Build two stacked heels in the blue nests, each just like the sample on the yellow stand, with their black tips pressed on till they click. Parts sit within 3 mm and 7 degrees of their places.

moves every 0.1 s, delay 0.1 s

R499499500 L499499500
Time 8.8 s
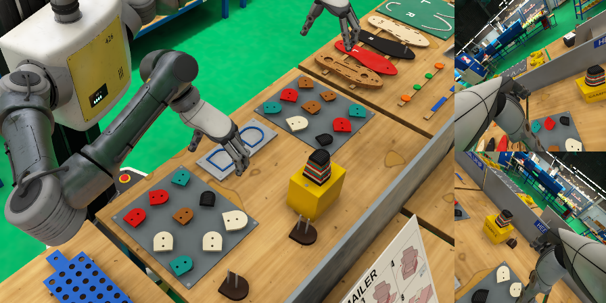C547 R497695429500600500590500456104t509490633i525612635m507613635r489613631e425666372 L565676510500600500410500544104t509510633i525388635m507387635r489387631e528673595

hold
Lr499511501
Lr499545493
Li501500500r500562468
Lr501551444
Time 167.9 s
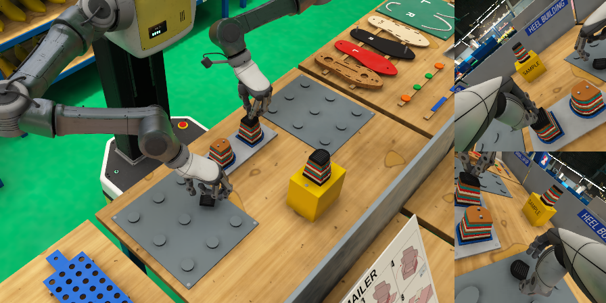C547 R489745441500600500599500488055t513515634i526587636m507586635r489543571e377685456 L520730499501600501427500568000t517457634i526445636m507445636r489456571e567672576

L499501501503500497500t500495499i498503499m500502499r500500497
L499501501503500497500t500499500i499502499m500499500r500500497
L499500500502500497500i499502499r500500497
L499500500502500497500i500501499r500499498
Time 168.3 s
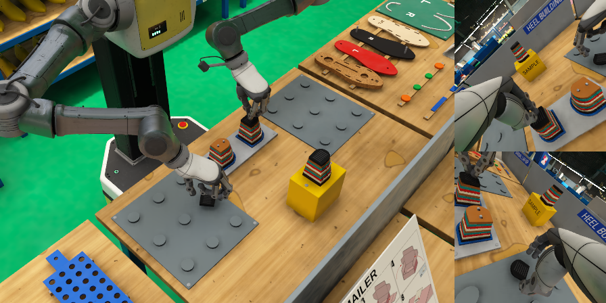C547 R489745441500600500599500488055t513515634i526587636m507586635r489543571e377685456 L520731499505600506427500568000t518455634i526446636m506447634r489456567e565671573

L499500501503500498500
L499501501503500498500t500497499i499502499
L500503501
R500500502t500502500i500498500m500498500 L500506501
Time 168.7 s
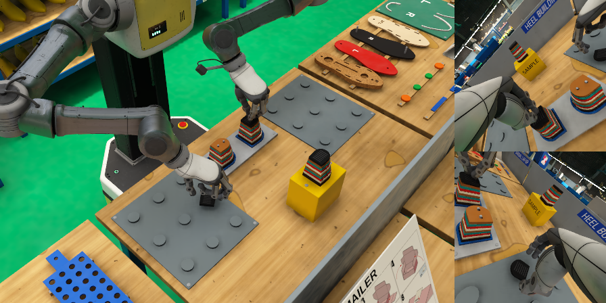C547 R489745441500600500599500488055t513515634i526587636m507586635r489543571e377685456 L519731499509599510427500568000t518455634i526445635m506446634r489455565e563670571

R500507502m500499500 L500509502r500500501
R500514502t501509499i499495499m500496499r500501499 L500512503
R500516501t500502500i500498500m500498500r500500501 L500514503t501491497i498505499m500504499
R501513500t500505500i500497500m500497500r501500500 L501516502t501484494i497509497m500507497r500500499
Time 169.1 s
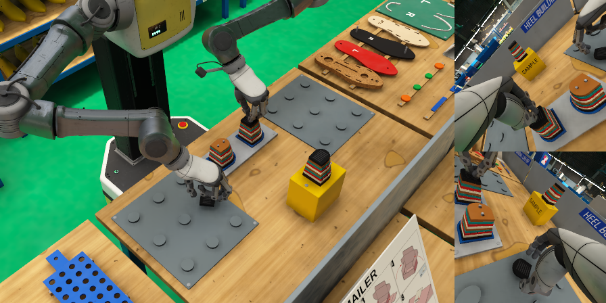C547 R489748442500600501599500488049t513519634i526584635m507584635r489543571e377687456 L519733499509599509427501568000t518455634i526445635m506446634r489455565e563671571

R501509500t500499500i500499500m500499500r500500501 L501517502t502482493i497510496m500508496r500499497
R501505500t500503500i500496500m500496500 L501517503501500501500t502482492
Rt500503500i500495500m500495500 L502517504497500505500t502481492r500499497
L502517506491500510500t502481492
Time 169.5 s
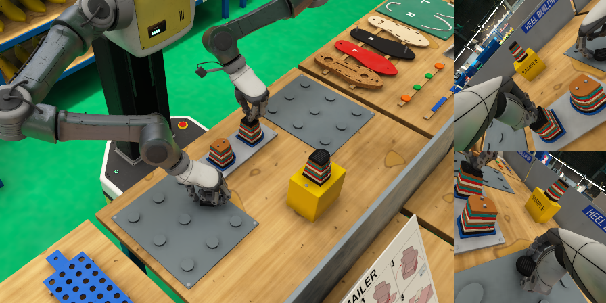C547 R489752442500600500599500488043t514521634i526581635m507581635r489543571e378689456 L520733499509599508427501568000t518455634i525447635m507449634r489454563e563672571

Rt500503500i500495500m500495500 L503517506488500513500t502482493r500499498e522525528
Rt500499500i500495500m500495500 L503516505488500513500t502482493e519525527
Ri500501500m500498500 L501516504493500508500t502482493
R500500499t501508499i499498499m500498499r500500499 Lt502482493
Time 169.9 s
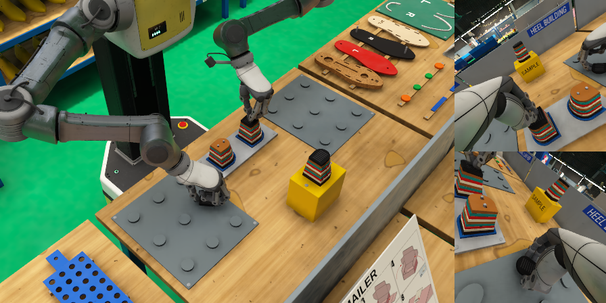C547 R489752442500600500599500488036t514523634i526576636m507575635r489544571e378690456 L520733500493599491427501568000t518455633i525446635m507450633r489453560e571678581

Rt502517497i499494498m500496498r500500497 Lt502482493
Rt502521495i499491498m499492497 Lt502483493
Rt501519495i499491498r500500497 Lt502483493
Rt501519496i499489498m500491497r500500497 Lt502483493
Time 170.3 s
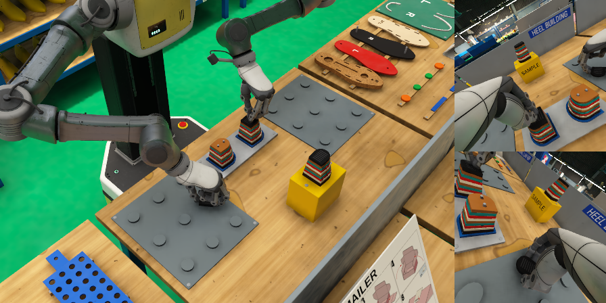C547 R489753442500600500599500488033t515526634i525575635m507575635r489544569e378689456 L520733500492599489427501568000t518454633i525446635m507449633r489453560e572679583

R501499500t501518496r500500497 Lt502483493
R501499499t501518496m500491497r500501497 Lt502483493
Rt501518495r500501497 Lt502483493
Rt501518495r500501497 Lt502483493
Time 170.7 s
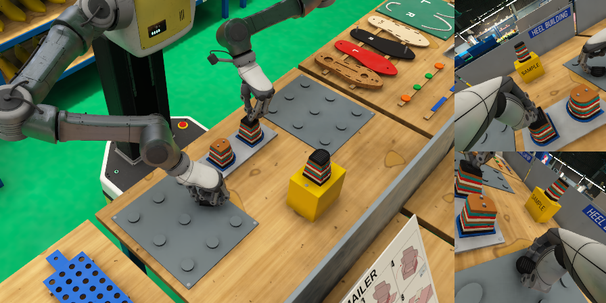C547 R489752442500600500599500488032t515526634i526575635m507575635r489544565e378689456 L520733500492599489427501568000t518454633i525446635m507449633r489453560e572679583

R501500500t501518495r500501497 Lt502483493
Rt501518495 Lt502483493
R501497500t501518496r500501498 L500509502t502483493
R500491500t501518496r500501499 L500498502t502483493
